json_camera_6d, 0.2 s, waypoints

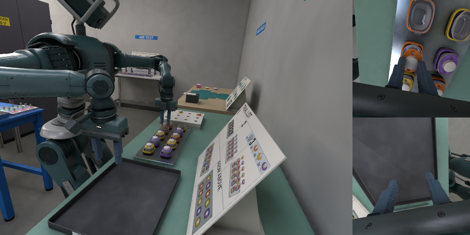R -190 110 529, -5 91 41, -97 -14 21, 50. L -59 24 994, -8 95 31, 96 15 -22, 22. Base. Camera 414, 7 -95 -31
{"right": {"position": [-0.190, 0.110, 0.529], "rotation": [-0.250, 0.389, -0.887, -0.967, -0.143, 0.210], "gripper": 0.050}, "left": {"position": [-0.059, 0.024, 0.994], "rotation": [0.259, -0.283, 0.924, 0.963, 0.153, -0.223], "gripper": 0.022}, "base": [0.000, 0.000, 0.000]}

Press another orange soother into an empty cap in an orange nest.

{"right": {"position": [-0.190, 0.110, 0.529], "rotation": [-0.250, 0.389, -0.887, -0.967, -0.143, 0.210], "gripper": 0.050}, "left": {"position": [-0.061, 0.042, 1.000], "rotation": [0.234, -0.286, 0.929, 0.969, 0.144, -0.200], "gripper": 0.013}, "base": [0.000, 0.000, 0.001]}
